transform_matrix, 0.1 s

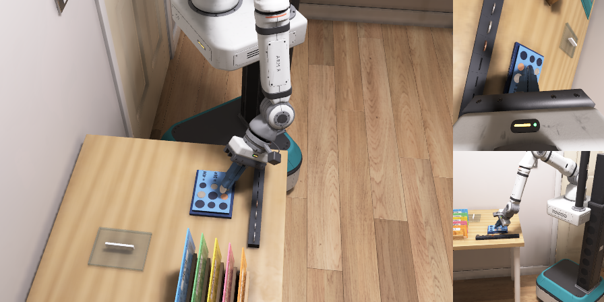R 318 514 60, 66 8 -74, 75 -16 65, 1. Base. Camera 699 1153 1123, -32 -54 -78, -86 51 0
matrix: 0.064 0.747 0.662 0.318 0.984 -0.158 0.083 0.514 0.166 0.646 -0.745 0.060; gripper: 0.001
base: 0.000 0.000 0.000

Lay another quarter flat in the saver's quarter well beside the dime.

matrix: 0.029 0.709 0.705 0.334 0.999 -0.044 0.004 0.507 0.034 0.704 -0.709 0.054; gripper: 0.000
